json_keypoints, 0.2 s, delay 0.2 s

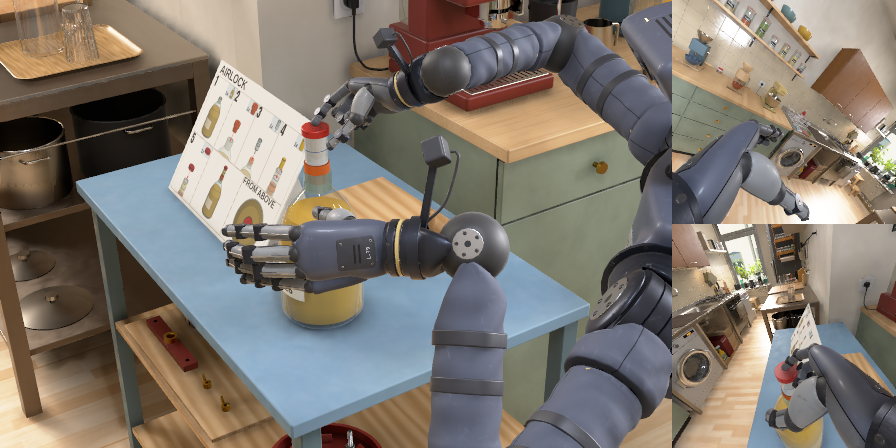R 606 -123 1137, 58 45 -68, 64 -77 4, 40, tips 15 9 124, 19 86 125, 6 43 74, -10 40 66, -21 39 60. L 452 350 1247, 87 -45 -21, -48 -87 -11, 96, tips 15 12 123, 21 -106 124, 4 -106 125, -13 -107 122, -28 -104 102. Base. Camera -16 1232 1799, 36 -80 -49, -92 -40 -3
{"right": {"points": [536.5, -176.2, 1218.8, 586.8, -99.5, 1135.8, 625.6, -145.7, 1138.5], "thumb": [15.1, 9.3, 124.5], "index": [19.4, 85.9, 125.4], "middle": [6.1, 43.5, 74.2], "ring": [-10.3, 40.1, 65.9], "little": [-21.2, 38.7, 60.0]}, "left": {"points": [348.3, 404.6, 1272.5, 424.1, 299.8, 1240.5, 480.0, 400.7, 1252.9], "thumb": [15.0, 12.0, 123.1], "index": [21.1, -105.6, 124.2], "middle": [4.0, -106.2, 125.3], "ring": [-12.6, -106.9, 121.5], "little": [-28.2, -104.4, 102.2]}, "base": [0.0, 0.0, 0.000]}

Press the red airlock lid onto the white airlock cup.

{"right": {"points": [546.2, -177.1, 1219.5, 584.3, -90.3, 1135.1, 638.0, -153.1, 1135.2], "thumb": [15.0, -5.0, 124.5], "index": [9.5, 102.5, 123.7], "middle": [6.1, 43.2, 74.6], "ring": [-10.4, 40.0, 65.8], "little": [-20.8, 38.7, 60.1]}, "left": {"points": [353.6, 404.5, 1271.4, 429.3, 299.7, 1239.0, 485.3, 400.6, 1251.2]}, "base": [0.1, 0.0, 0.001]}
